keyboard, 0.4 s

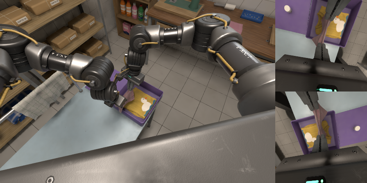R -41 581 358, -17 98 -14, -82 -6 57, 3. L -96 580 280, 10 96 27, 84 6 -53, 2. Base. Head -12 60. Camera 796, 0 87 50, 100 0 0

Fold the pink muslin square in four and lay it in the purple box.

R> a1 z2 L> a1 w1 x2 B 0 0 -4.2
